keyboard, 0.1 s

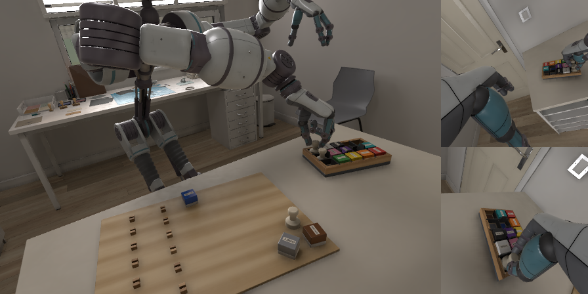R 260 359 704, 0 100 -1, 84 -1 -55, 6, tips 22 41 153, 23 79 154, 9 55 82. L 332 101 1063, 0 100 0, -70 0 71, 119, tips 22 14 152, 30 -130 154, 6 -130 154. Camera 425, -4 44 89, 100 10 0

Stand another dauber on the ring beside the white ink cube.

R> f3 x6
